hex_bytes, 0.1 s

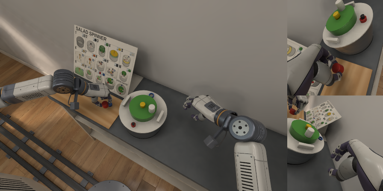R 177 555 289, -18 94 30, -48 -34 81, 27, tips 15 26 124, 24 68 126, 6 68 125, -9 40 66, -21 39 60. L -199 628 375, 0 100 0, -94 0 -34, 13, tips 15 -27 124, 15 -64 125, 6 -45 63, -10 -42 56, -22 -41 51. Base. Camera 753, -2 83 55, 100 2 0

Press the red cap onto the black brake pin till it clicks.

800800800800800800B9E8008008008008008008008008008008008008008008008D67677847FC7FB87EFFF800800800800800800800800800800800800800800800800800800
